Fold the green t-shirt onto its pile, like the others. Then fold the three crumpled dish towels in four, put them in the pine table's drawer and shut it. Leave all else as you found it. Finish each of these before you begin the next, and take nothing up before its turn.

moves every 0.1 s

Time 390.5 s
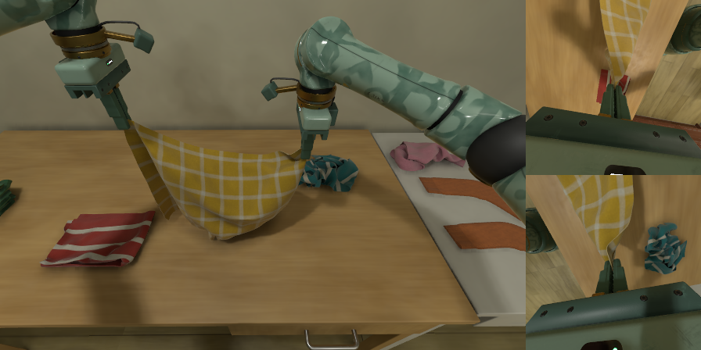C545 R524583348500600500500500600003e578546304 L434563345500600500500500400002e391525288 E500545

R518473503 L499496507
R518473504 L499496507
R518474504 L498497507
R518475503 L499496507
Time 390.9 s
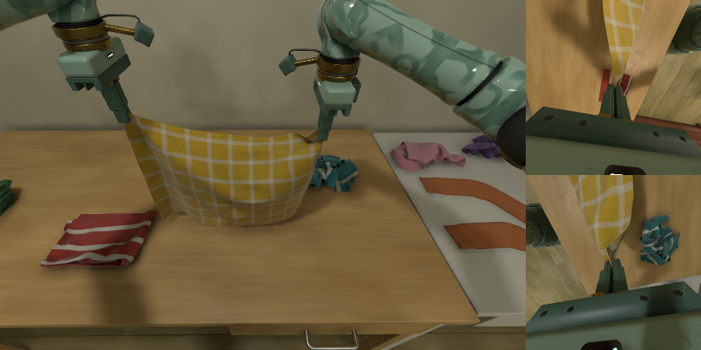C545 R532572350500600500500500600003e583538302 L433561348500600500500500400002e393524290 E500545

R517475503 L499497507
R516475504 L499497507
R516477504 L499497507
R515479504 L499498506
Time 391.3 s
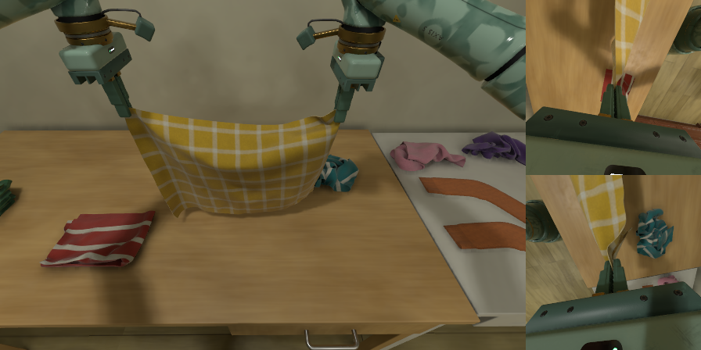C545 R539562352500600500500500600003e585531301 L433560352500600500500500400002e396523292 E500545

R509487502 L499498503
R503495500
hold
hold
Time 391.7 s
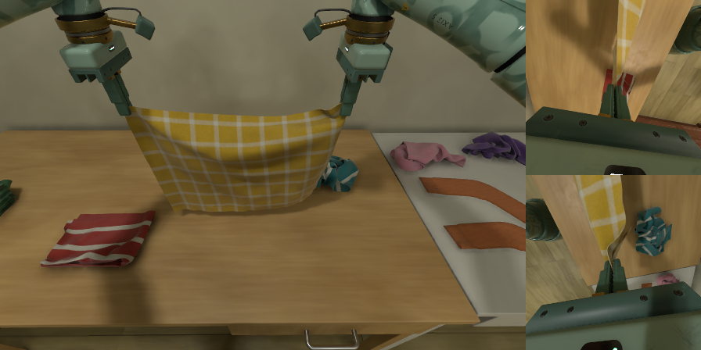C545 R541560352501600500500500600003e586529301 L433560352500600500500500400002e396523292 E500545

hold
hold
R500499499
hold
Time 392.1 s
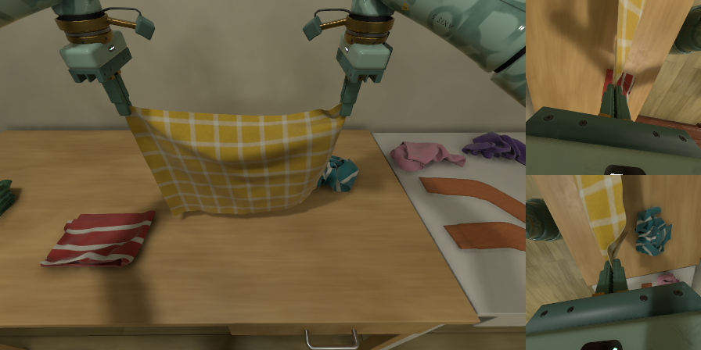C545 R541560352501600500500500600003e586529301 L433560352500600500500500400002e396523292 E500545

hold
hold
hold
hold
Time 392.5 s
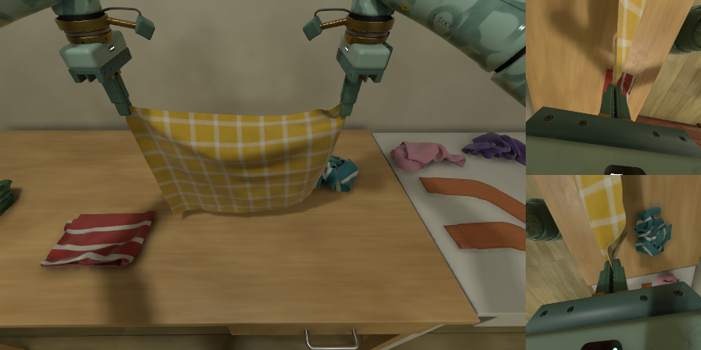C545 R541560352501600500500500600003e586529301 L433560352500600500500500400002e396523292 E500545

hold
hold
hold
hold
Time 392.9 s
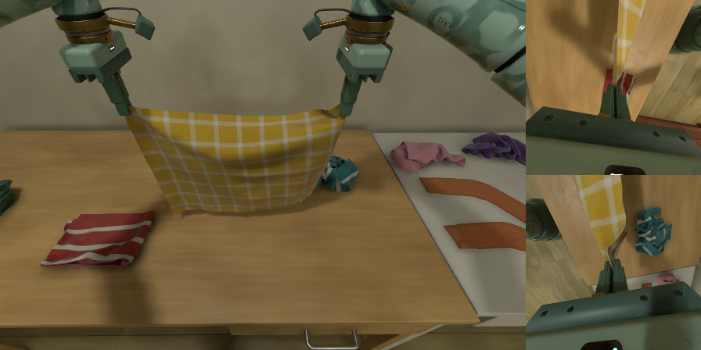C545 R541560352501600500500500600003e586529301 L433560352500600500500500400002e396523292 E500545

hold
hold
hold
R500499500500501500500 L500500500
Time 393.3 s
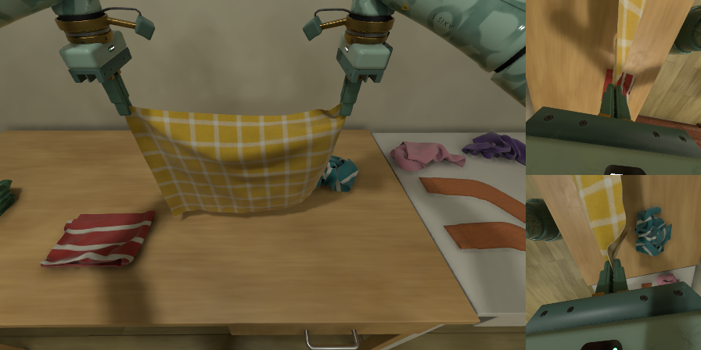C545 R541560352501600500500500600003e586529301 L433560352500600500500500400002e396523292 E500545

R501499501503507500500e502505500 L497500501503500500500
R501500502506512500500 L495500502506500500500
R502501502507514500500 L494500502507500500500
R501500502507513499500 L495500502507500500500
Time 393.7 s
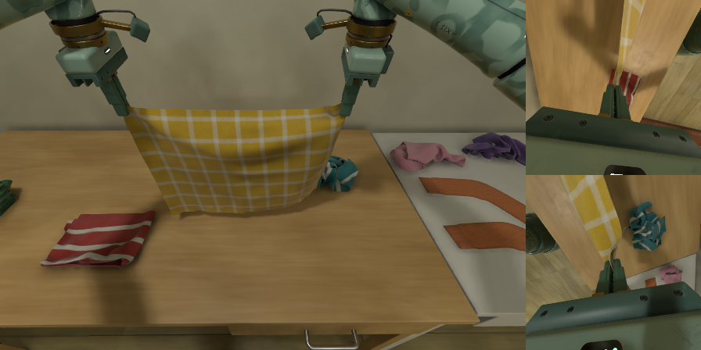C545 R541561353502600508517492598003e588531300 L431561354500600508500508400002e393525291 E500545

R501501502506511499500 L495500502506500500500
R501501502505510499500 L496501502505500500500
R502501502504508499500 L497502502505500500500
R501502502504505499500 L498502502504500500500
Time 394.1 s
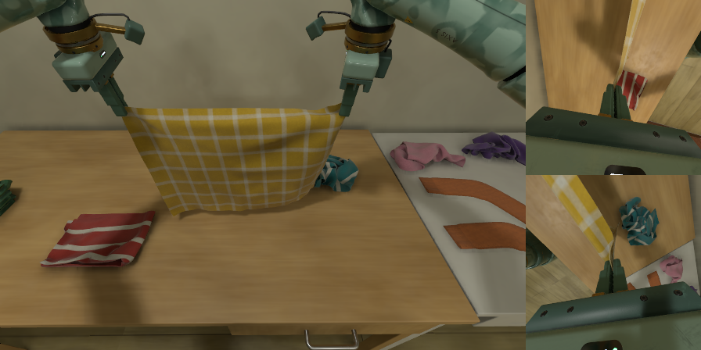C545 R542561354505599515530485594003e589531300 L430561355500599516500516401002e390527288 E500545

R501504502504502499500 L499504501504500500500
R500507501503501499500 L500508502504500500500
R500512501502500499500 L500512501
R500516501502500499500 L500515501502500500500
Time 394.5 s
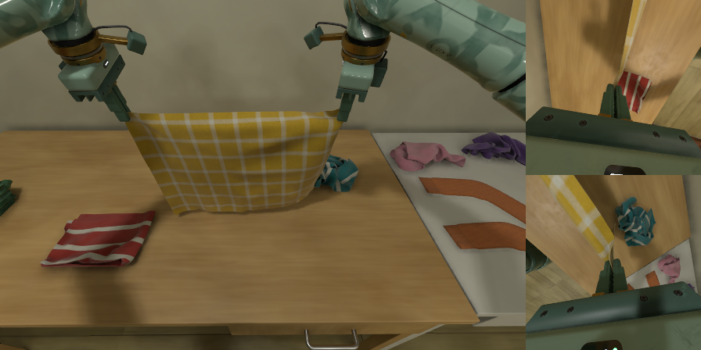C545 R542565355506598519531480593003e590533300 L429566356500598520500520402002e388530288 E500545

R501517498 L500517498
R501516494501499500500 L500516494
R500515485 L500515485
R500515476500498500500 L500515476
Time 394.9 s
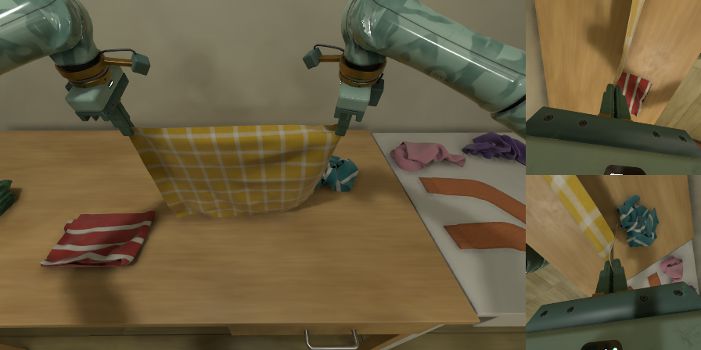C545 R542573351506598520530479593003e593538298 L429573351500598521500521402002e385534285 E500545

R500515469500497500500 L500515469
R500515466500496500500 L500515466
R500516466499496500500 L500517466
R500518467499495500500 L500519467
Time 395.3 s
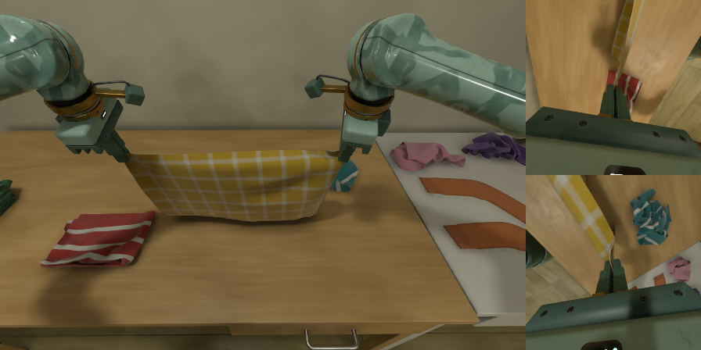C545 R542580337505598521524479595003e601541294 L429580338500598521500521402002e378537278 E500545

R500521467498495500500 L501521466498500500500
R500522465497494500500e512516491 L501522465497500500500
R500523465496494500500 L500523465497500500500
R500524465496493501500 L500524466496500500500
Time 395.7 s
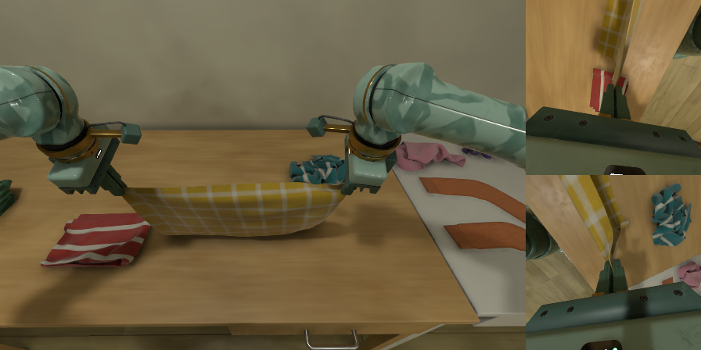C545 R541589323503598517516482597003e606547290 L429590323500598518500518402002e372541270 E500545

R500524467496494501500 L500523467496500500500
R501522468495495500500 L500521469496500500500
R501521471495495500500 L500521471496500500500
R500520472496496500500 L500520472495500500500
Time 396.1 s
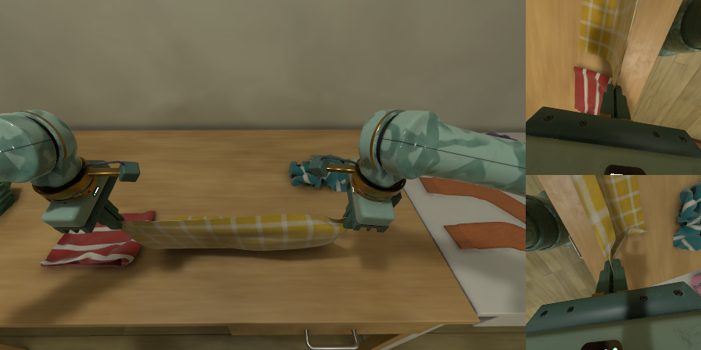C545 R542599310501599512508488599003e610553286 L429599310500599512500512401002e369544264 E500545

R500519473496496500500 L500519473495500500500
R500518474495496500500 L500518474495500500500
R500518475495497501500 L500518475496500500500
R500518476495497500500 L500518476495500500500
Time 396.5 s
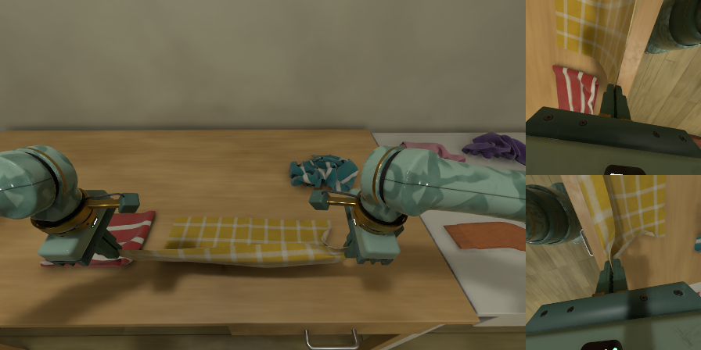C545 R542607299500600505503495600003e612557283 L429607300500600506500506400002e367546259 E500545

R500517477495497500500 L500517478495500500500
R500515481495498500500e501513494 L500515481495500500500
R500509488 L500509488
R500503495499499500500
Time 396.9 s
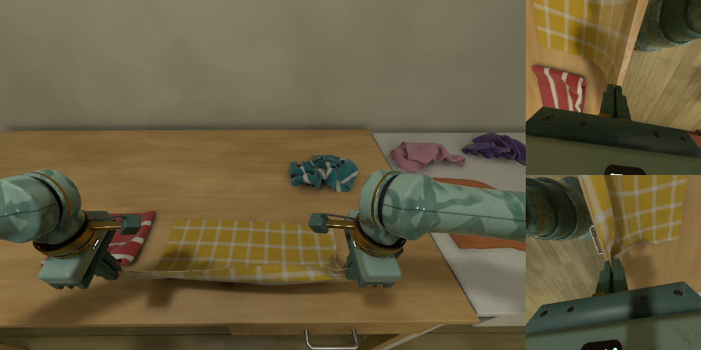C545 R541612293500600500501500600003e613562281 L429612293500600500500500400002e366548257 E500545

L500500499
hold
hold
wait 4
R505501502498503500500 L504501505498501500500
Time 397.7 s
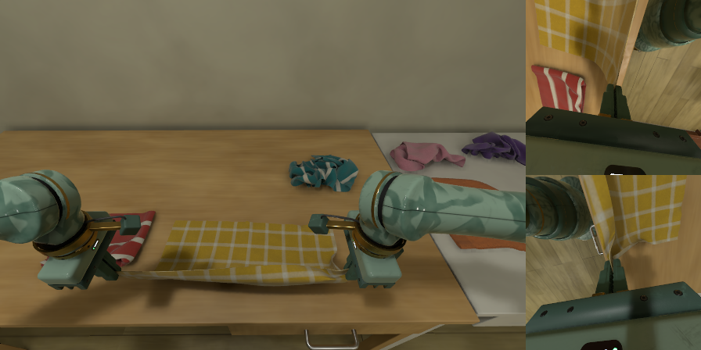C545 R542612293500600500501500600003e613562281 L429613293500600500500500400002e366548257 E500545

R510502503497507500500 L509502510496501500500
R513503504496508500500 L511502513496502500500
R513503504496508501500 L511502513496502500500
R512502503496508501500 L510503512496501500500
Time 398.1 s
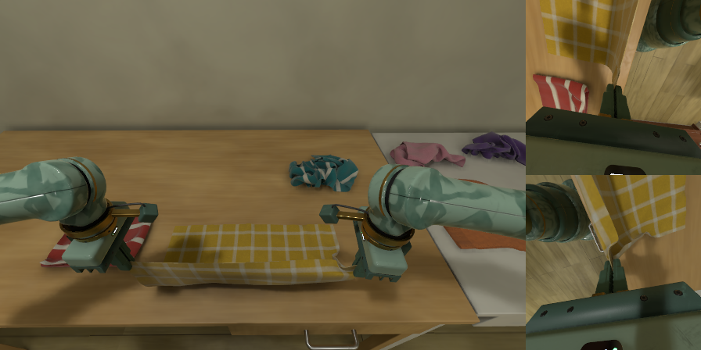C545 R547614294499600494512506599003e616562278 L434614299500600494497494400002e370549265 E500545

R511502503497507500500 L509503511497501500500
R507502502498504500500 L506501507498501500500
hold
R501499499
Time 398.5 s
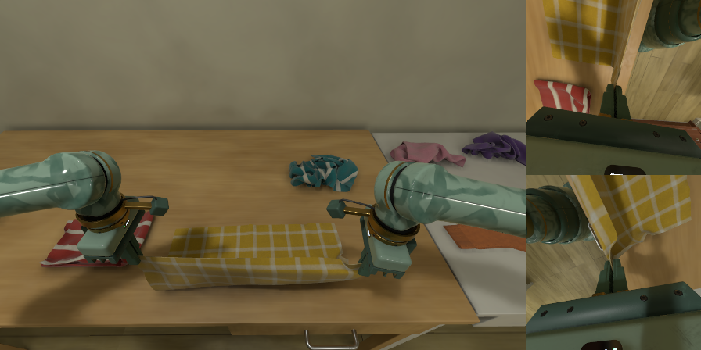C545 R549614295498600491517509598003e618561275 L436614301500600491496491400002e373550270 E500545

hold
L500500500
R500500500
hold
hold
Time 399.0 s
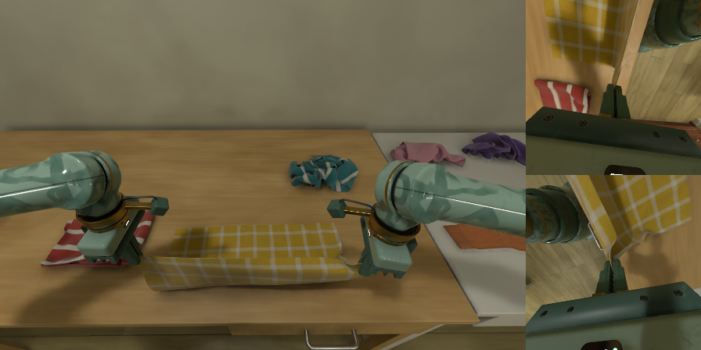C545 R549614295498600491517509598003e618561275 L436614301500600491496491400002e373550270 E500545

hold
hold
R501504513498494500500 L501504503498498500500
R503509526496488500500 L502509507496496500500
R503513532495487500500 L503513510495495500500
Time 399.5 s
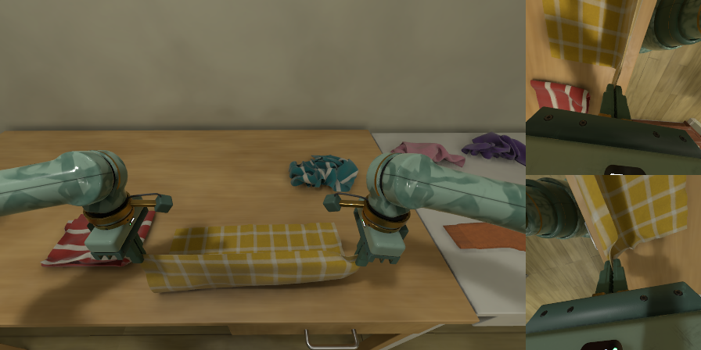C545 R550617302499599487507513599003e616562277 L437617303500599487500487401002e375551272 E500545

R503514530496489500500 L503513511496495500500
R503514528496491500500 L502514512496497500500
R502515526496494500500 L501515513496498500500
R501518526495497499500 L500517515495499500500
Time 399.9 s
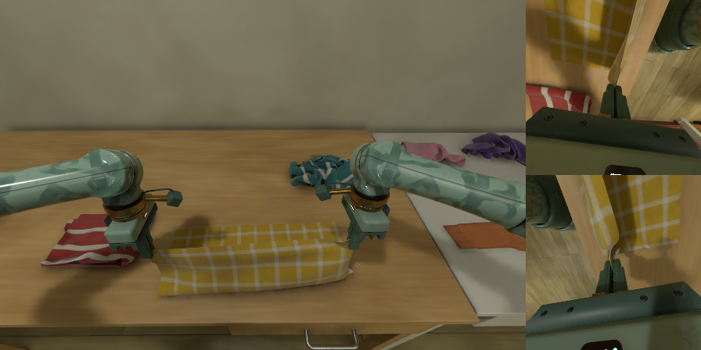C545 R551623314501598480496520598003e610566282 L437624309501598481504481402002e379554277 E500545

R501520525494499499500 L500519518494499499500
R501521523494500499500 L499521521494500499500
R501522521495500500500 L499522522494500500500
R500522520496500500500 L500521522495500500500
